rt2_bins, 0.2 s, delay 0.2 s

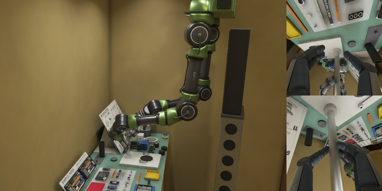R 481 93 953, 32 60 -73, -87 49 3, 15, tips 0 -19 144, 12 14 144, -12 14 147. L 482 224 911, -7 -42 -91, 99 -16 0, 48, tips 0 33 146, 12 -32 147, -12 -32 147. Base. Camera -105 1579 1591, 31 -92 -23, -95 -32 3

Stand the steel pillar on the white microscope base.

0 128 129 128 128 128 76 254 128 128 128 128 128 128 128 128 128 128 128 128 128 128 128 158 128 128 128 128 128 128 128 128 128 128 128 128
